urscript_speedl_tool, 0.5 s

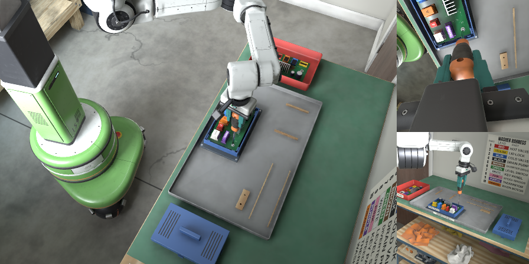R 112 980 623, 2 100 4, 83 0 -56, 31. Base. Camera 1187, -1 86 51, 100 1 0

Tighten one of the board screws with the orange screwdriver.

speedl(in_tool([-0.002, -0.001, 0.016, 0.00, 0.00, -0.01]), a=5)
rq_move(255)
set_base([0.000, 0.000, 0.000])
